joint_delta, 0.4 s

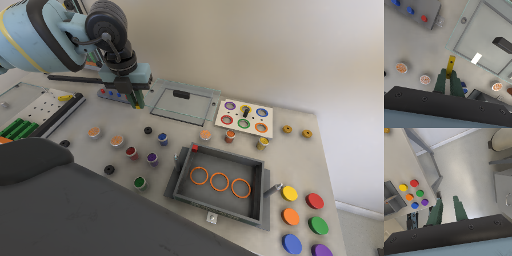R joints 132 80 -75 128 106 -107 51, 372 -367 182, 0 0 -100, 0 -100 0, 26. L joints 123 65 -84 118 -88 95 75, 455 315 94, 0 0 -100, 37 -93 0, 12. Torso joints 317. Base. Camera 209 30 429, 55 24 -80, 40 -91 0

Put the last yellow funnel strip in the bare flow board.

R500500500501500500501500 L500500500500500500500496 B506566519
